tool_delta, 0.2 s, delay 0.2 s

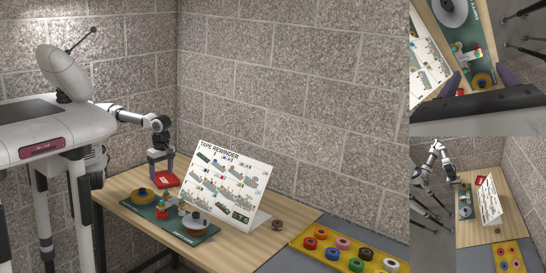R -155 774 1535, 0 100 0, -74 0 -67, 80. Base. Camera 996, 1 36 93, 100 -3 0

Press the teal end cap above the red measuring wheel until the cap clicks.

done
